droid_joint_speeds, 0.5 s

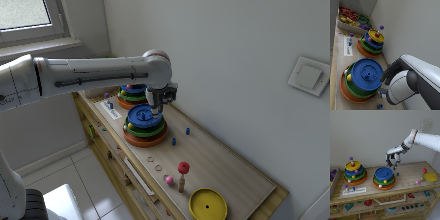R joints 1 -2 103 14 65 -78, 580 100 173, 1 0 -100, 70 72 1, 19, tips 21 46 176, 33 87 178, 9 87 177, -14 58 88, -31 56 80. Torso joints 348. Base. Camera 215 -412 663, 49 62 -61, 79 -61 2

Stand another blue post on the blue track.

[0.26, 0.29, -0.01, 0.24, -0.10, -0.44, 0.86, 0.000, 0.000, 0.000, 0.000, 0.000, 0.000, 0.000, 0.000, 0.000, 0.001, -0.002, 0.010, 0.000, -0.001, 0.005, 0.000, 0.000, 0.000, 0.000]
